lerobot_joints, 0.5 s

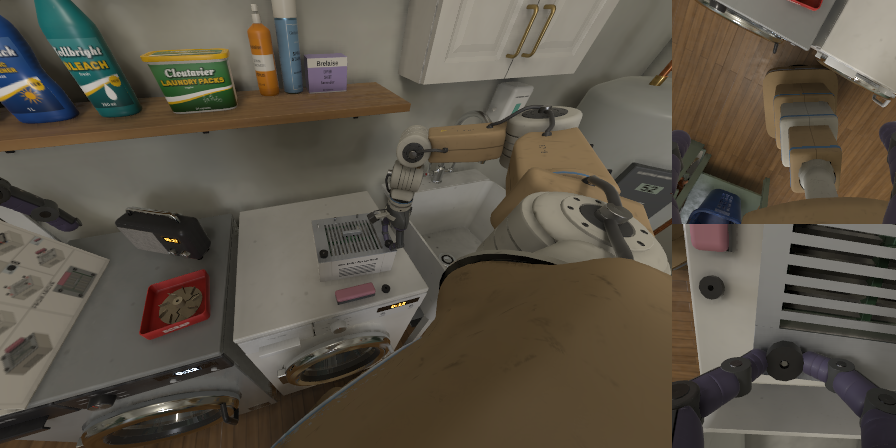R joints 96 81 -111 108 -75 -4 145, 279 -499 126, 0 0 -100, 88 -48 0, 19, tips 0 -18 145, 0 18 146. L joints 155 -10 -146 72 -35 80 -90, 398 95 486, 0 0 -100, 0 -100 0, 126, tips 0 75 146, 0 -74 147. Torso joints 624. Base. Head -45 44. Camera 74 -62 647, 51 -51 -70, -71 -71 0
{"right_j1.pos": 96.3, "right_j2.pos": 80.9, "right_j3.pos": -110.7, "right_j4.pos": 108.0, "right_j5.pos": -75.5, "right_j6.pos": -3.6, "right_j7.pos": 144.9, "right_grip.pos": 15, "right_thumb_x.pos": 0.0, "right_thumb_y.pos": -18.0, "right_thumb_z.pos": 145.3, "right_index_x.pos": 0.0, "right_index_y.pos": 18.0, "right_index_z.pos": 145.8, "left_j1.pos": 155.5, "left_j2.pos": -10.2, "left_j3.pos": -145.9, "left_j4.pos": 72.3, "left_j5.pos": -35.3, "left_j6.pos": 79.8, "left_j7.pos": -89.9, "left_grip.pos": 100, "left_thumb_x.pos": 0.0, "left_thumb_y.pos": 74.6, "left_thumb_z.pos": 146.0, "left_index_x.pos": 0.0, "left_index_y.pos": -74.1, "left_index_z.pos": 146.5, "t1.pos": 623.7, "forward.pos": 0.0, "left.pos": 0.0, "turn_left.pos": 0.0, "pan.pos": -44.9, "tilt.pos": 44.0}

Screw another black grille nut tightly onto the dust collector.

{"right_j1.pos": 95.9, "right_j2.pos": 80.7, "right_j3.pos": -110.1, "right_j4.pos": 107.8, "right_j5.pos": -75.8, "right_j6.pos": -3.5, "right_j7.pos": 150.8, "right_grip.pos": 17, "right_thumb_x.pos": 0.0, "right_thumb_y.pos": -20.6, "right_thumb_z.pos": 145.6, "right_index_x.pos": 0.0, "right_index_y.pos": 19.9, "right_index_z.pos": 145.8, "left_j1.pos": 155.4, "left_j2.pos": -10.2, "left_j3.pos": -145.9, "left_j4.pos": 72.2, "left_j5.pos": -35.3, "left_j6.pos": 79.8, "left_j7.pos": -89.9, "left_grip.pos": 100, "left_thumb_x.pos": 0.0, "left_thumb_y.pos": 74.6, "left_thumb_z.pos": 146.0, "left_index_x.pos": 0.0, "left_index_y.pos": -74.1, "left_index_z.pos": 146.5, "t1.pos": 623.7, "forward.pos": 0.0, "left.pos": 0.0, "turn_left.pos": 0.0, "pan.pos": -44.9, "tilt.pos": 44.0}
